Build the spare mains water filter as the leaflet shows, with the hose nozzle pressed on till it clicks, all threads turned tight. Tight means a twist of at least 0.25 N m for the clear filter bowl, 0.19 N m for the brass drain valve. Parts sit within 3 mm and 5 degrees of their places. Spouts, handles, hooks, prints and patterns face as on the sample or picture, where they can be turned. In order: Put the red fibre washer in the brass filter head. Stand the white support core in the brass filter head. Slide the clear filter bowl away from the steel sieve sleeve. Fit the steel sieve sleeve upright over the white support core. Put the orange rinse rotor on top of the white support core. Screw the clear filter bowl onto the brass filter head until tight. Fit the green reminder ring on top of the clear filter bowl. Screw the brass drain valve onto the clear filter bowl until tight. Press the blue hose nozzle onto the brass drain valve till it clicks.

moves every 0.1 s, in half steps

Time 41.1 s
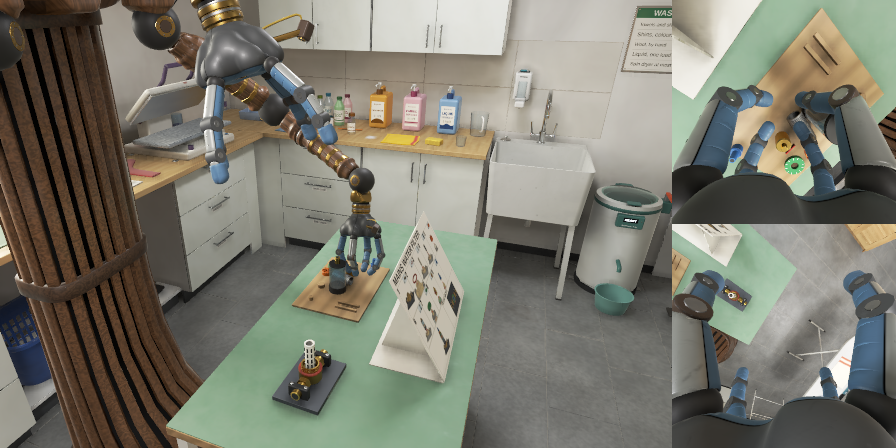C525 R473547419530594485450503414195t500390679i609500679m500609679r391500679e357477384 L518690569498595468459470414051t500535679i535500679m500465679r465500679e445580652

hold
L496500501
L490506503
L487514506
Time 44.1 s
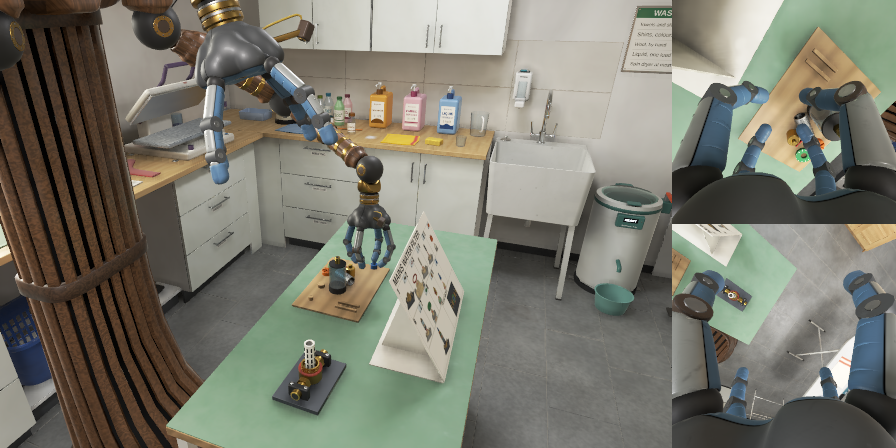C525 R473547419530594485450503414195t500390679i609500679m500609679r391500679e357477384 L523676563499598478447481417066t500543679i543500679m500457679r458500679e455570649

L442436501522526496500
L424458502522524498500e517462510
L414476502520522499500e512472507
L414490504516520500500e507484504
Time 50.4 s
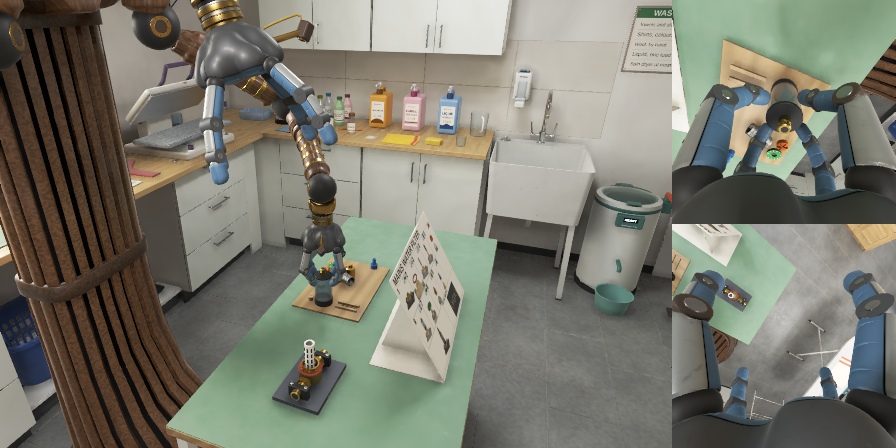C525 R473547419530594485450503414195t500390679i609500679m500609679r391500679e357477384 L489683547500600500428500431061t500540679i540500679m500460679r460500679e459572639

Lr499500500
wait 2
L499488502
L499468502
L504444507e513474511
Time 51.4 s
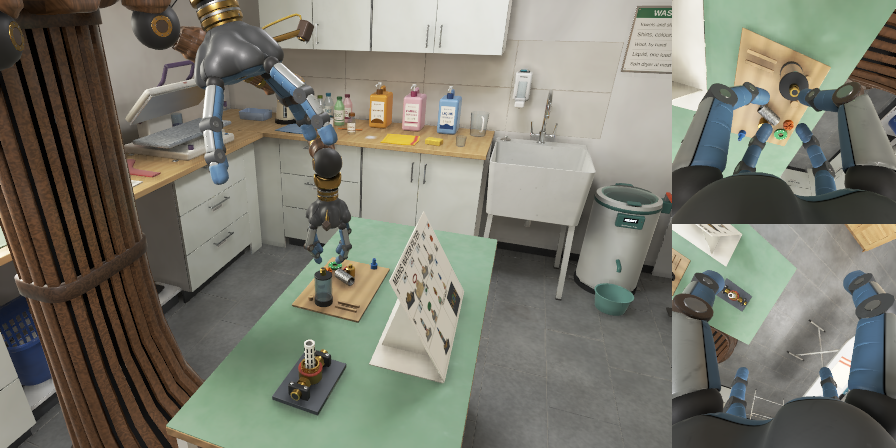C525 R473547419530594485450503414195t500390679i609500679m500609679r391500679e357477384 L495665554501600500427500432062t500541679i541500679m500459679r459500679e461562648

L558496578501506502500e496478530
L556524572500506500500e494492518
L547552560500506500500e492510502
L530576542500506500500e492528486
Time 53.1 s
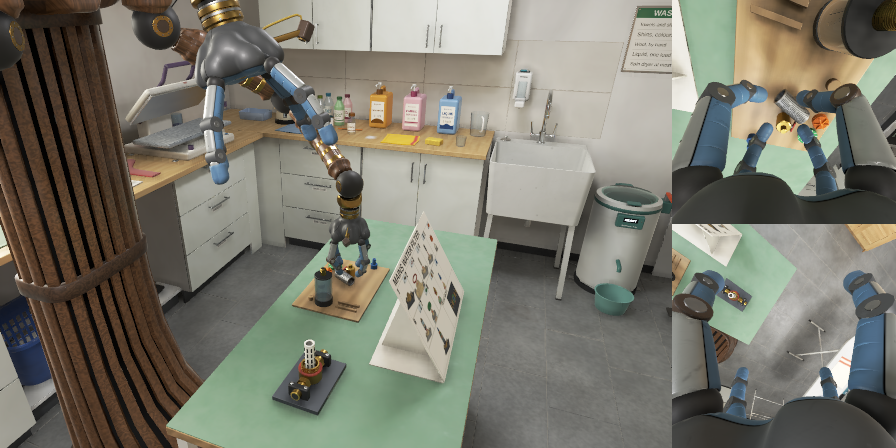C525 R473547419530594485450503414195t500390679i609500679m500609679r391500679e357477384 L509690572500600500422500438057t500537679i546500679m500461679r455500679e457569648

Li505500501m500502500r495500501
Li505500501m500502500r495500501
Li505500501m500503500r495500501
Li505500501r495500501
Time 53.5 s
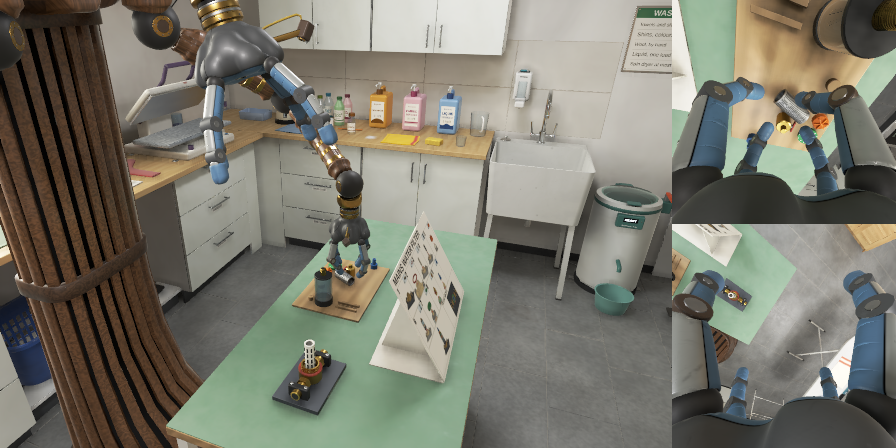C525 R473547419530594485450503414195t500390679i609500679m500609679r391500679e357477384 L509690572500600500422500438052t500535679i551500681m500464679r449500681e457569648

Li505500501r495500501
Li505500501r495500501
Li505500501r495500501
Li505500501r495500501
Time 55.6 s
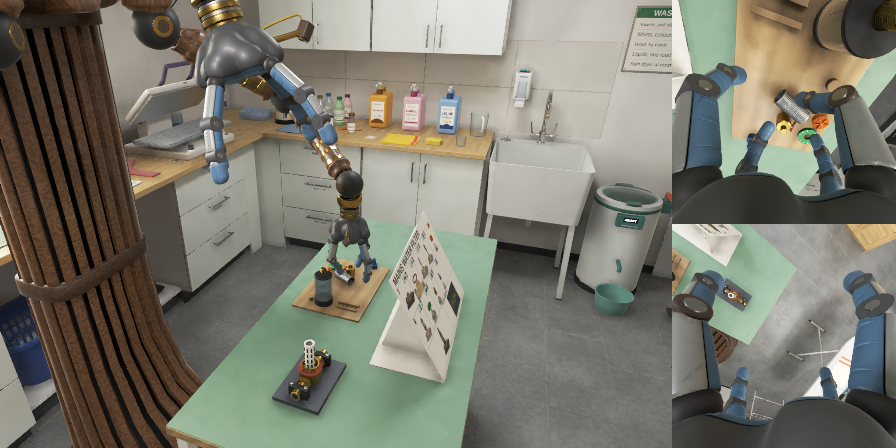C525 R473547419530594485450503414195t500390679i609500679m500609679r391500679e357477384 L509690572500600500422500438050t500535679i580500683m500465679r420500683e457569648

Li505500499r495500499
Li505500499r495500499
Li505500499r495500499
Li505500499r495500499
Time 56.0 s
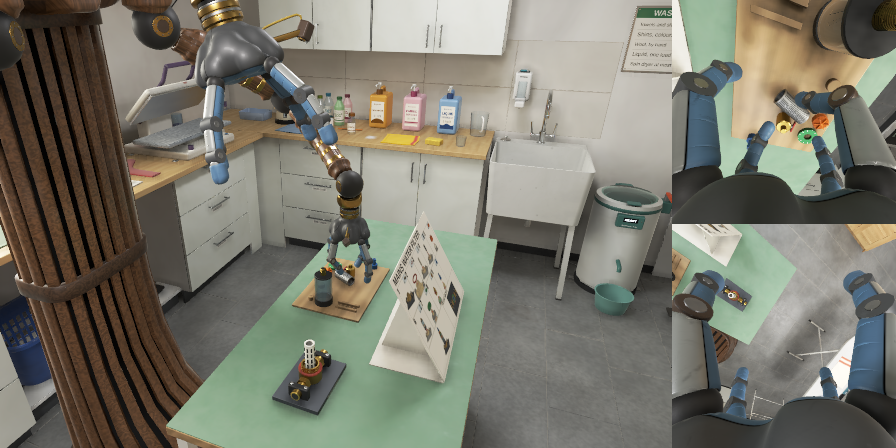C525 R473547419530594485450503414195t500390679i609500679m500609679r391500679e357477384 L509690572500600500422500438050t500535679i587500682m500465679r413500682e457569648

Li505500499r495500499
Li505500499r495500499
Li505500499r495500499
Li505500499r495500499
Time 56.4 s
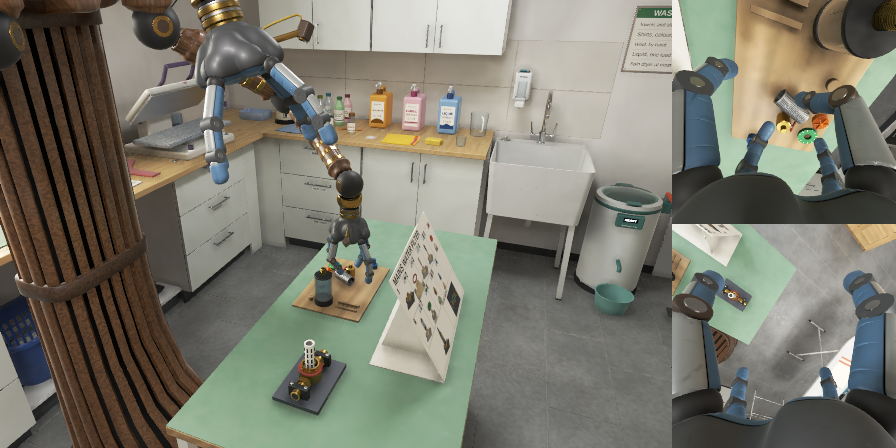C525 R473547419530594485450503414195t500390679i609500679m500609679r391500679e357477384 L509690572500600500422500438050t500535679i593500681m500465679r407500681e457569648

Li505500499r495500499
Li505500499r495500499
Li505500499r495500499
Li505500499r495500499
Li505500499r495500499
Li505500499r495500499
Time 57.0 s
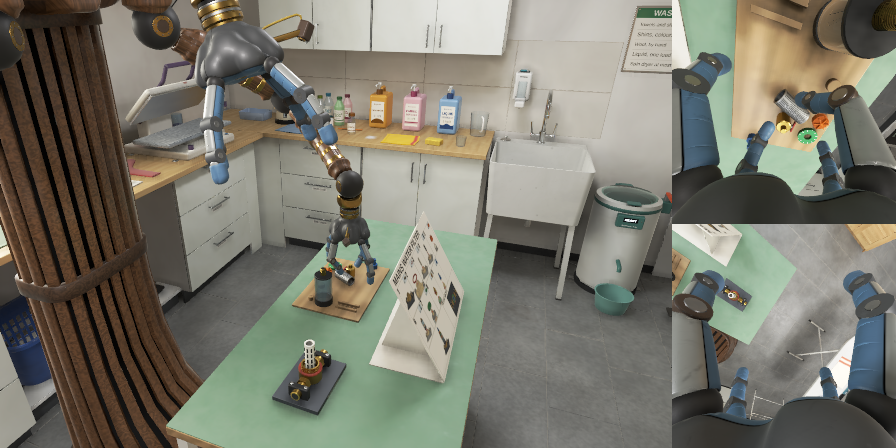C525 R473547419530594485450503414195t500390679i609500679m500609679r391500679e357477384 L509690572500600500422500438050t500535679i602500679m500465679r398500679e457569648

Li505500499r495500499
Li505500498r495500498
Li505500498r495500498
Li505500498r495500498
Li505500498r495500498
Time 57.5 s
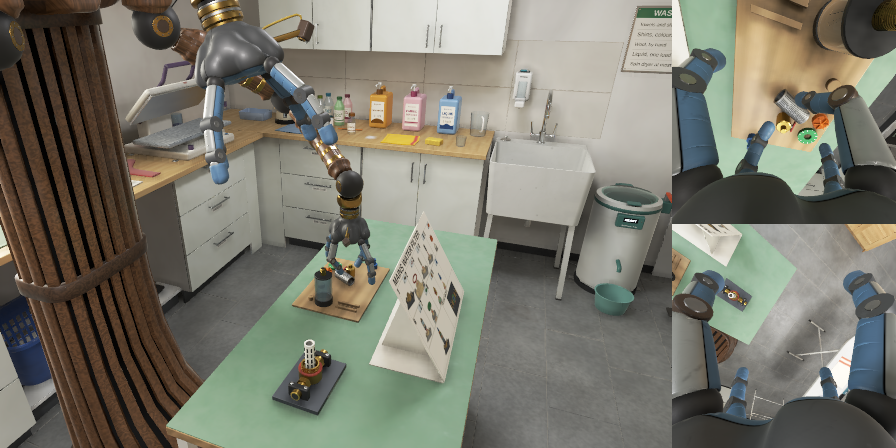C525 R473547419530594485450503414195t500390679i609500679m500609679r391500679e357477384 L509690572500600500422500438050t500535679i607500677m500465679r393500677e457569648

Li505500498r495500498
Li505500498r495500498
Li505500498r495500498
Li505500498r495500498
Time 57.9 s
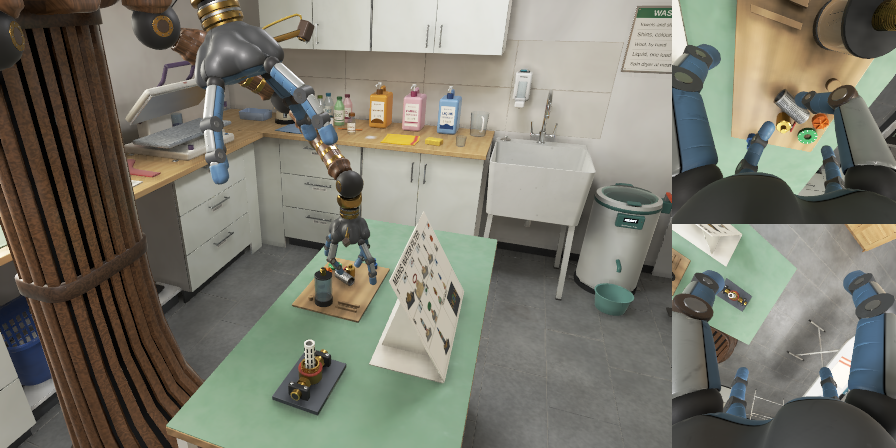C525 R473547419530594485450503414195t500390679i609500679m500609679r391500679e357477384 L509690572500600500422500438050t500535679i613500675m500465679r387500675e457569648

Li505500498r495500498
Li505500498r495500498
Li505500498r495500498
Li505500498r495500498
Li505500498r495500498
L496502501i505500498r495500498
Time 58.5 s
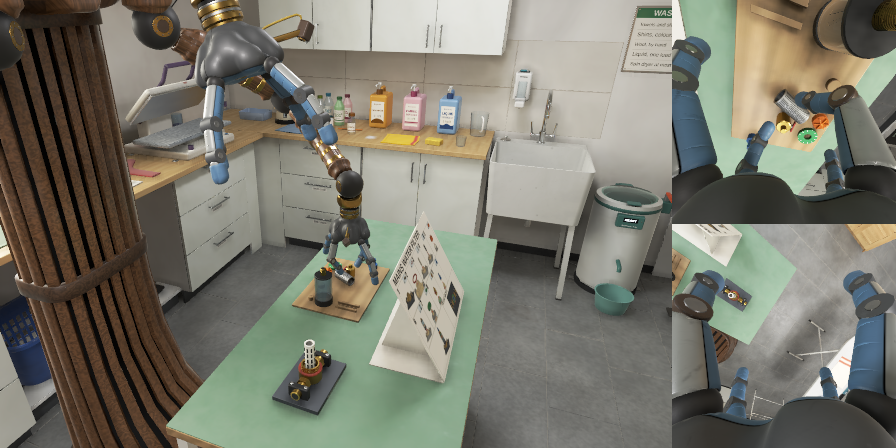C525 R473547419530594485450503414195t500390679i609500679m500609679r391500679e357477384 L509690572500600500422500438050t500535679i623500671m500465679r378500671e457569648

L496516499i505500498r495500498
L496530499i505500497r495500497
L498540501i505500497r495500497
L498542501i505500497r495500497
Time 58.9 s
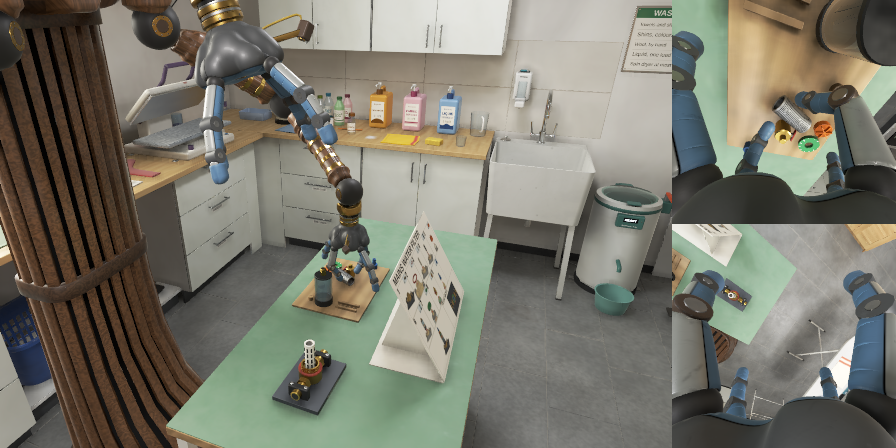C525 R473547419530594485450503414195t500390679i609500679m500609679r391500679e357477384 L509697572500600500422500438050t500535679i628500668m500465679r372500668e456572645

L498534501i505500497r495500497e502516477
L499518502i505500497r495500497
L498506501i504500497r496500497
Li504500497r496500497
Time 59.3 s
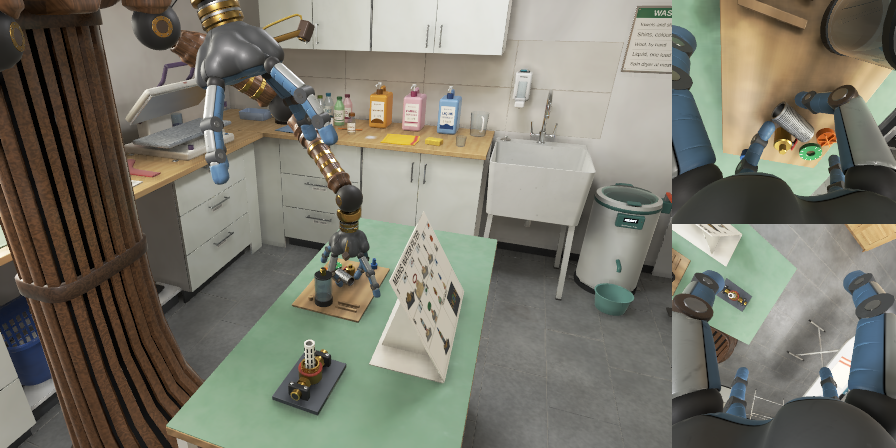C525 R473547419530594485450503414195t500390679i609500679m500609679r391500679e357477384 L509701572500600500422500438050t500535679i634500665m500465679r367500665e455574643

Li504500497r496500497
Li504500497r496500497
Lt500497501i504500497m500502501r496500498
Lt500497500i504500497m500502500r497500498
Lt500497500m500502500r498500498
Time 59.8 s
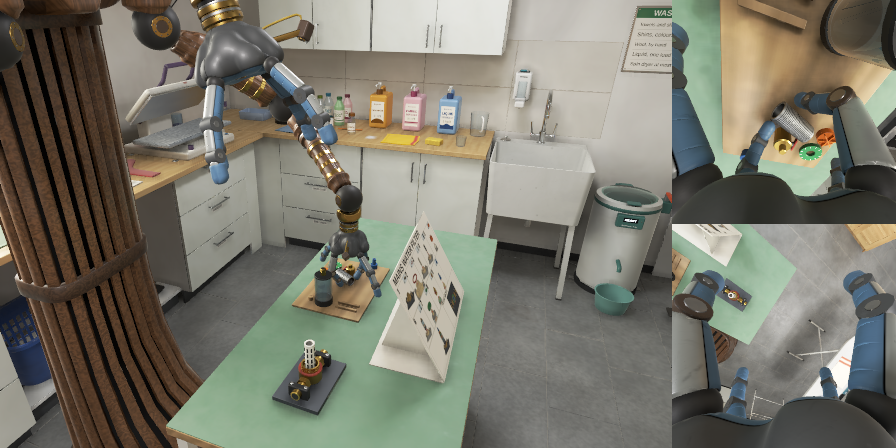C525 R473547419530594485450503414195t500390679i609500679m500609679r391500679e357477384 L509701572500600500422500438047t500533679i639500661m500466680r361500662e455574643

Lt500497500m500502500r499500499
Lt500497500m500502500
Lt500497500
Lt500497500m500502500
Lt500497500m500502500
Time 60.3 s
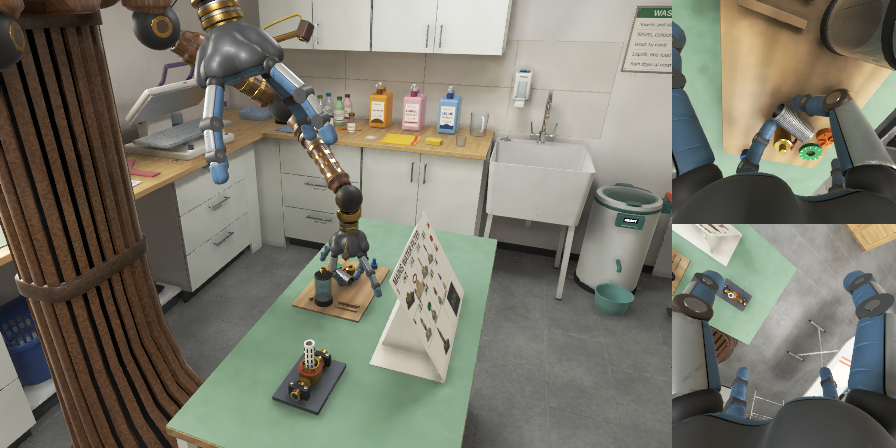C525 R473547419530594485450503414195t500390679i609500679m500609679r391500679e357477384 L509701572500600500422500438039t500528679i640500661m500469679r361500661e455574643

Lt500497500
Lt500497500m500502500
Lt500497500m500502500
Lt500497500
Lt500497500m500502500
Lt500497500m500502500
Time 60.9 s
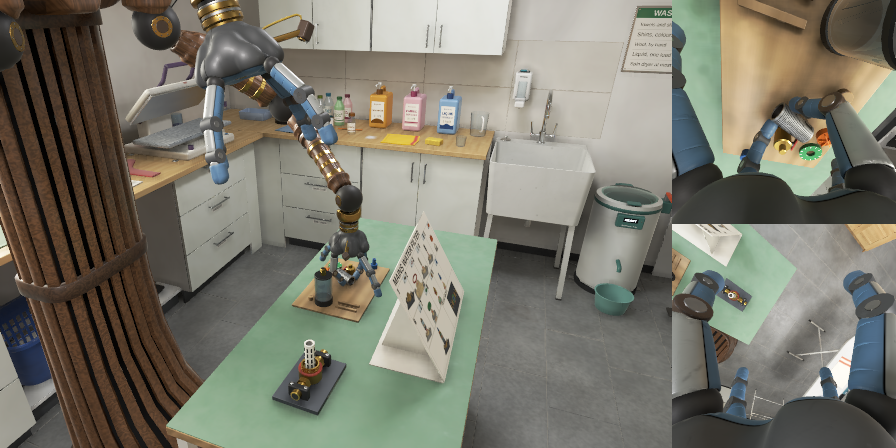C525 R473547419530594485450503414195t500390679i609500679m500609679r391500679e357477384 L509701572500600500422500438032t500524679i640500661m500472679r361500661e455574643

Lt500497500
Lt500497500m500502500
Lt500497500m501502500
Lt500497500
Lt500497500
L501498498t500497500
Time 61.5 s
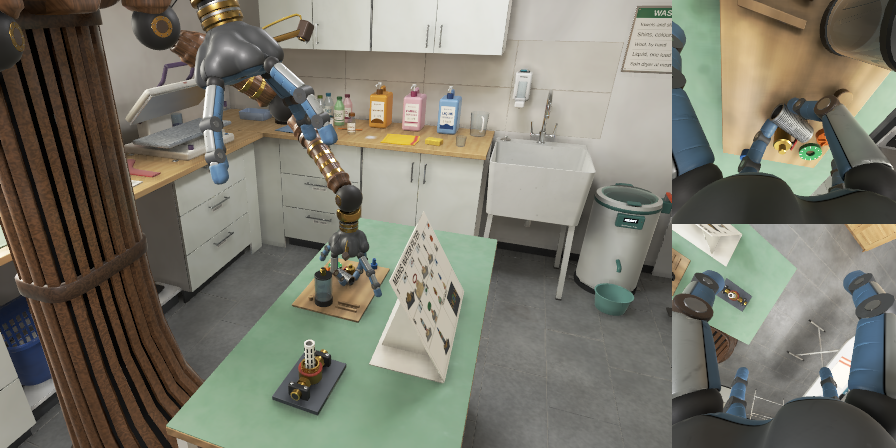C525 R473547419530594485450503414195t500390679i609500679m500609679r391500679e357477384 L509701572500600500422500438029t500521681i640500661m500472680r360500661e455574643

L506498490
L509498481
L514498474
L515498471
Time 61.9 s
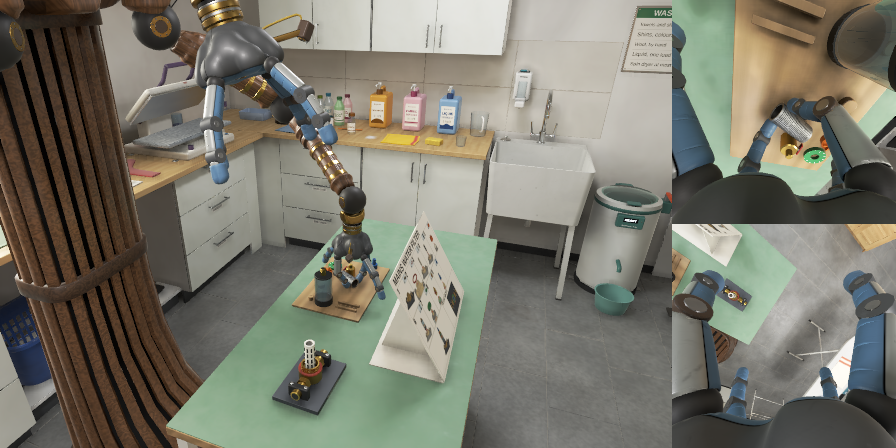C525 R473547419530594485450503414195t500390679i609500679m500609679r391500679e357477384 L511701567500600500422500438029t500520681i640500661m500471681r360500661e457575639

L515498471
L512498474
L508500481
L504500491
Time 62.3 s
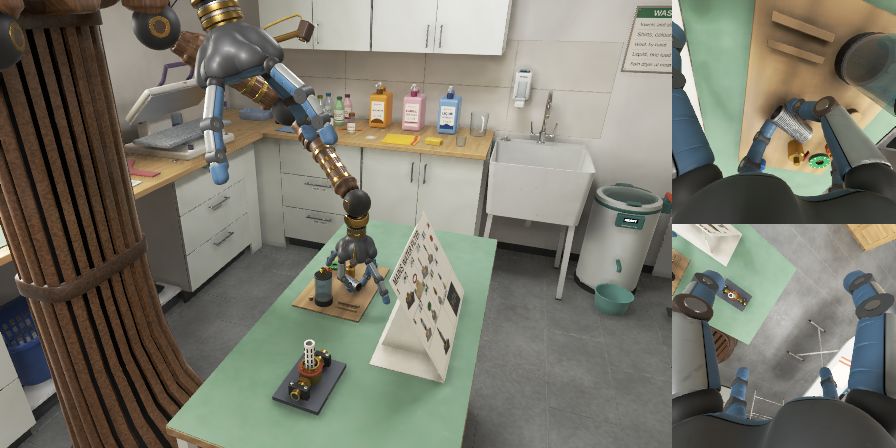C525 R473547419530594485450503414195t500390679i609500679m500609679r391500679e357477384 L514701562500600500422500438029t500520681i640500661m500471681r360500661e459575633

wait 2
Lt500502500m500501500
Lm500501500
Lt500502500m500501500
Lt500502500
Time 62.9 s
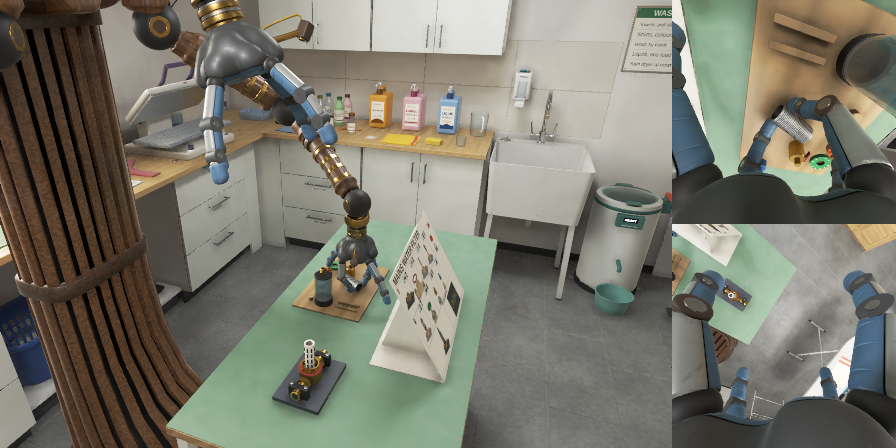C525 R473547419530594485450503414195t500390679i609500679m500609679r391500679e357477384 L514701562500600500422500438031t500522681i640500661m500471681r360500661e459576633

Lt500502500
L498498501t500502500m500500499
Lt500502500
Lt500502500m500498500
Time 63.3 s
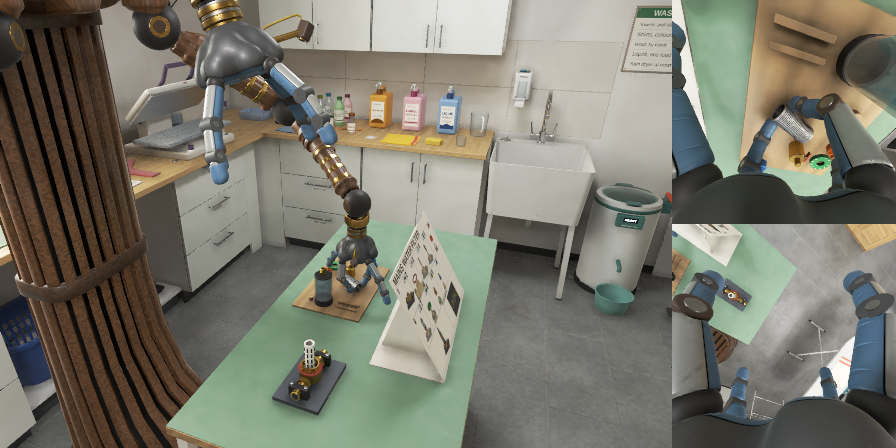C525 R473547419530594485450503414195t500390679i609500679m500609679r391500679e357477384 L514701562500600500422500438033t500525681i640500661m500472680r360500661e459576633

Lt500502500m500498500
Lt500502500m500498500
Lt500502500m500498500
Lt500502500m500498500
L497498503t500502500m500498500
L489498513t500502500m500498500e501496504
L484498525t500502500m500498500
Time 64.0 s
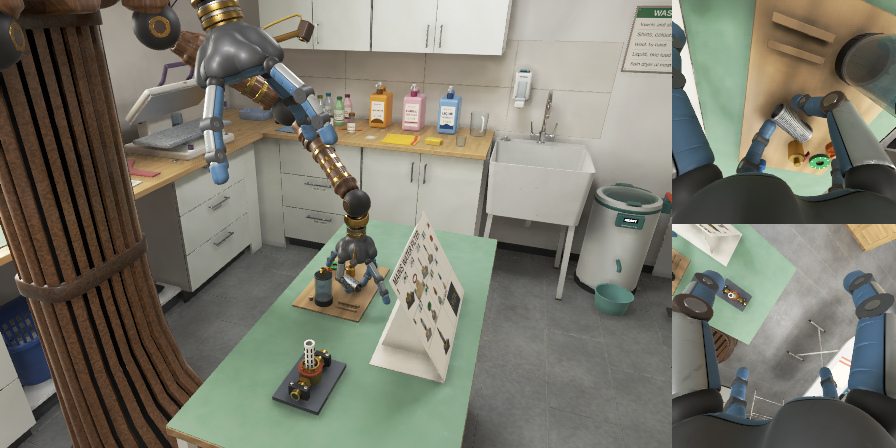C525 R473547419530594485450503414195t500390679i609500679m500609679r391500679e357477384 L514701563500600500422500438041t500529681i640500661m500468680r360500661e459575634

L480498532t500502500
L476500533t500502500
L478500533t500502500
L481498530t500502500
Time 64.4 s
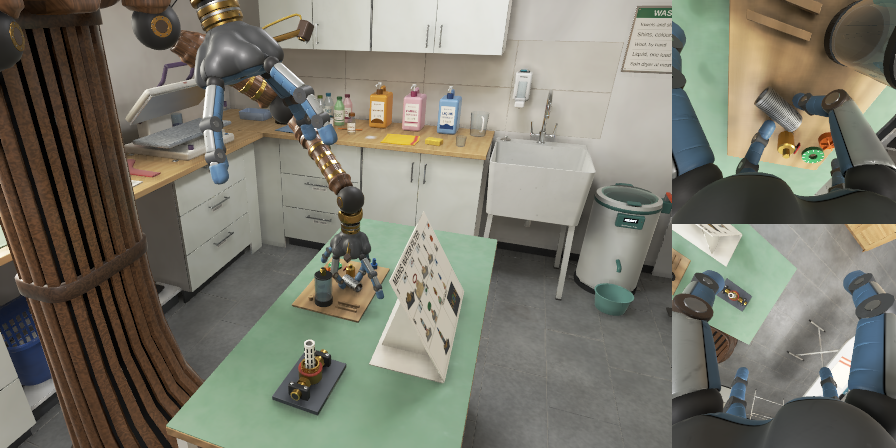C525 R473547419530594485450503414195t500390679i609500679m500609679r391500679e357477384 L509701570500600500422500438045t500531681i640500661m500467680r360500661e456575641

L488498516t500502500
L495498505t500502500
Lt500502500
Lt500502499m500500499
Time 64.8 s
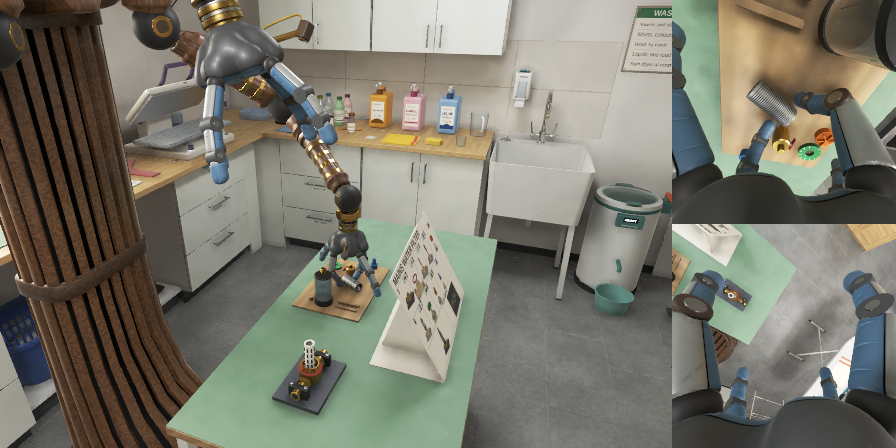C525 R473547419530594485450503414195t500390679i609500679m500609679r391500679e357477384 L508701572500600500422500438047t500533681i640500661m500467680r360500661e455575644

Lt500497500m500502500
hold
hold
Lt500497500m500502500
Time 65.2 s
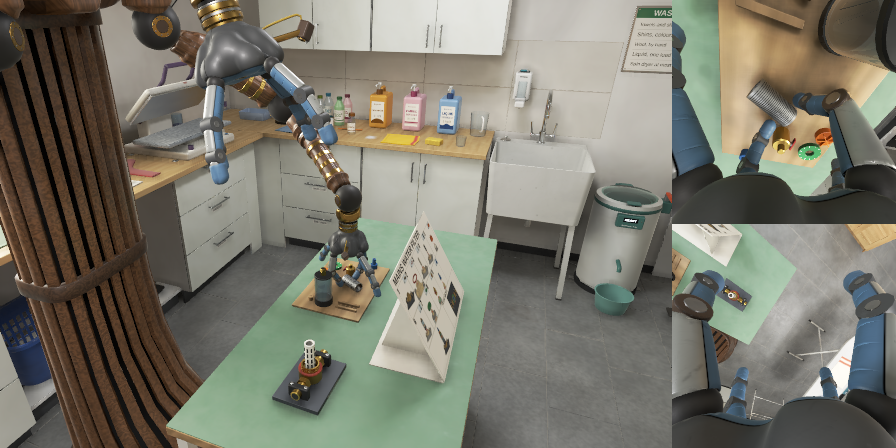C525 R473547419530594485450503414195t500390679i609500679m500609679r391500679e357477384 L508701572500600500422500438043t500531681i640500661m500468680r360500661e455575644

Lt500497500m500502500
Lt500497500m500502500
Lt500497500m500502500
Lt500497500m500502500
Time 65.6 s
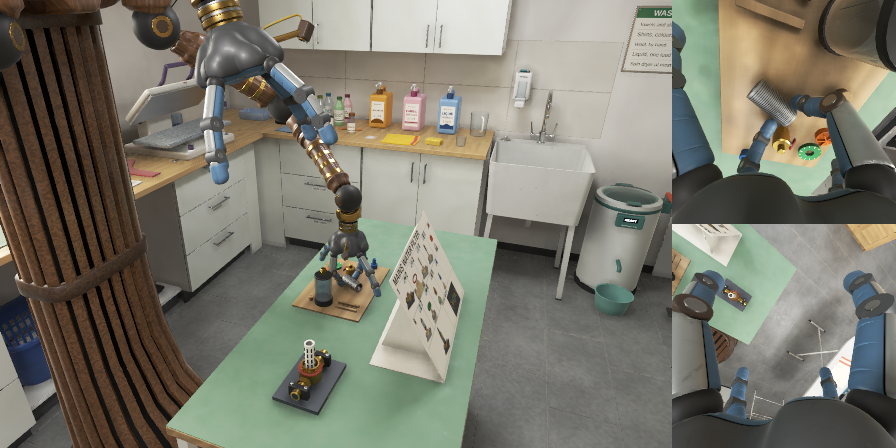C525 R473547419530594485450503414195t500390679i609500679m500609679r391500679e357477384 L508701572500600500422500438037t500527681i640500661m500471680r360500661e455575644

Lt500497500m500502500
Lt500497500m500502500
Lt500497500m500502500
Lt500497500m500502500
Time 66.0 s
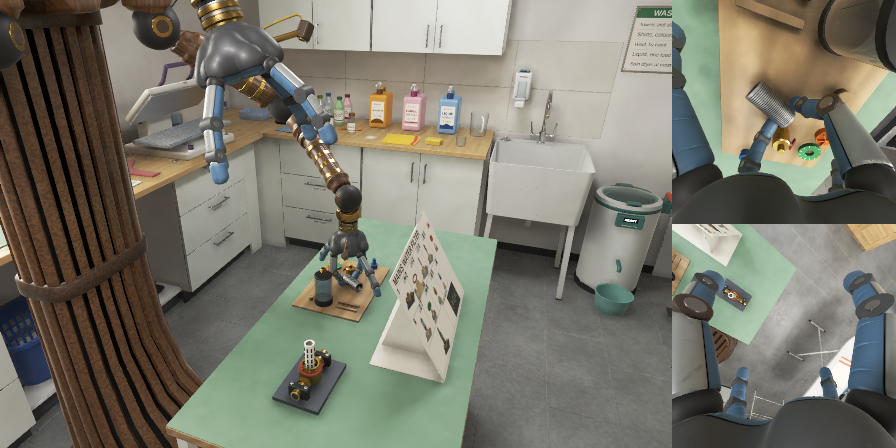C525 R473547419530594485450503414195t500390679i609500679m500609679r391500679e357477384 L508701572500600500422500438031t500524681i640500661m500473680r360500661e455575644

Lt500497500m500502500
Lt500497500
Lt500497500
Lt500497500m499502500
Lt500497500
hold
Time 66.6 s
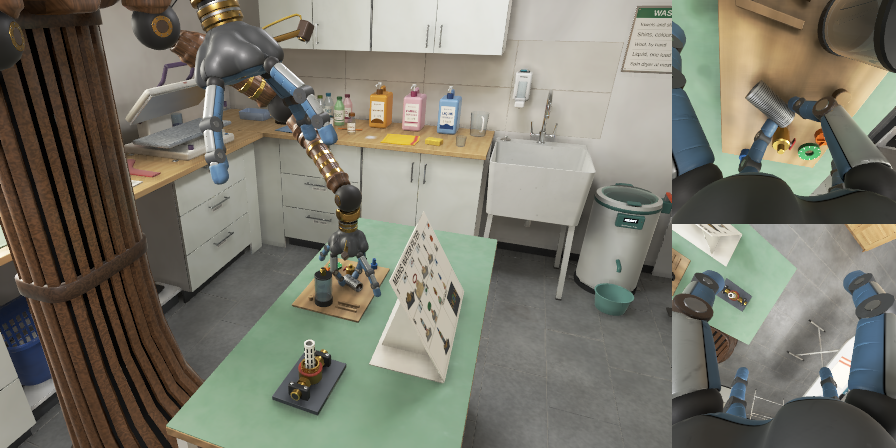C525 R473547419530594485450503414195t500390679i609500679m500609679r391500679e357477384 L508701572500600500422500438030t500522683i640500661m500473681r360500661e455575644

Lt500496499
L499492502t500495499
L499482502e508488500
L498474501
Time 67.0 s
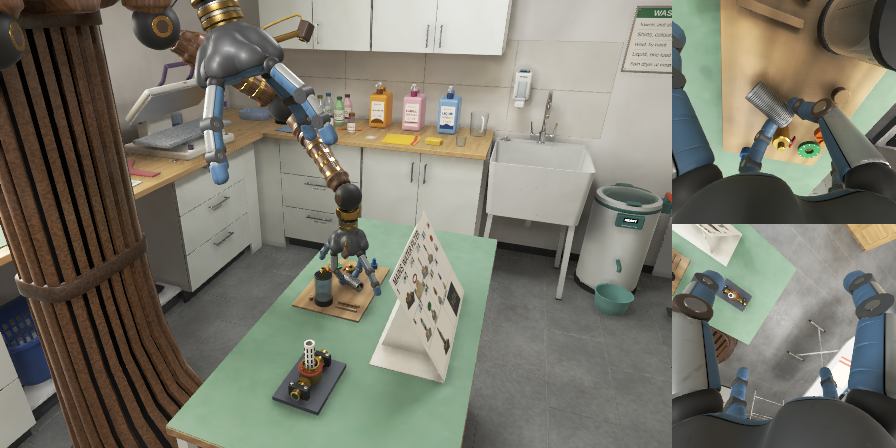C525 R473547419530594485450503414195t500390679i609500679m500609679r391500679e357477384 L508700572500600500422500438029t500521683i640500661m499472682r360500661e455574644

L496472501
L498474501
L498474501
L498474501
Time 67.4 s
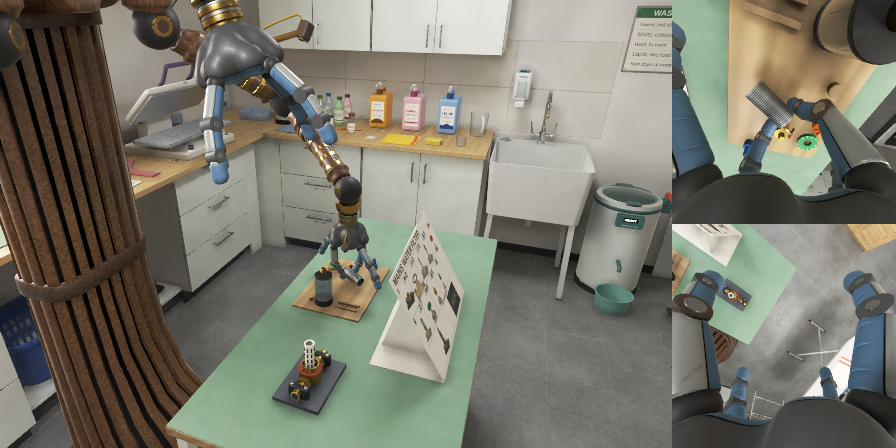C525 R473547419530594485450503414195t500390679i609500679m500609679r391500679e357477384 L508693572500600500422500438029t500520683i640500661m499471682r360500661e456571647

L498472501
L498472501e511484501
L498474501
L498476501
